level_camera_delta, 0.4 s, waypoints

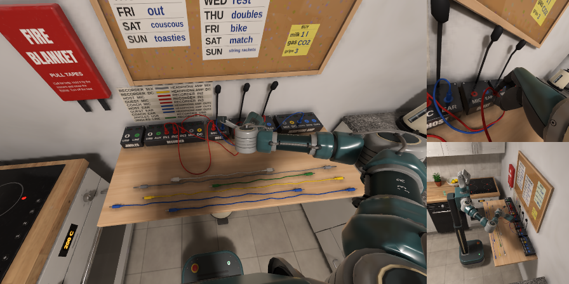R 144 495 480, -1 87 48, 56 -40 73, 2, tips 14 36 125, 16 60 126, 7 45 64, -10 43 57, -22 41 51. Base. Head -7 52. Camera 1536, 0 78 62, 100 0 0

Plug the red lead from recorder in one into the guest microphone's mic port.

R494501513510518529499t502508498i501493498m500500500r500500500l500500500 B500500500
